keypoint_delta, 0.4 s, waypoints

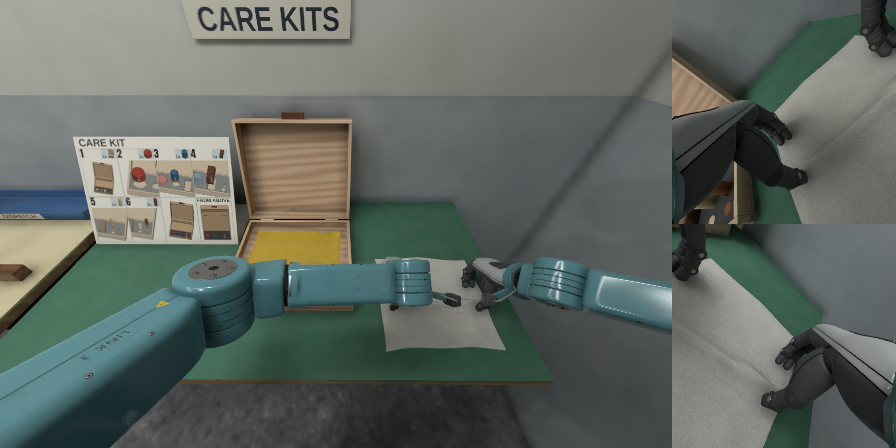R 333 521 323, 0 100 1, 2 -1 100, 46, tips 14 9 124, 24 69 125, 6 71 125. L 133 521 326, 0 100 1, -2 1 -100, 49, tips 15 -7 124, 23 -70 125, 6 -72 125. Base. Head 0 43. Camera 1336, 0 68 74, 100 0 0

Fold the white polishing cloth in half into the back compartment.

R500504506501500519500500479t500503500i500494500m500493500 L500504507500500505500501490t500498500i500505500m500505500 B500500500 E496497
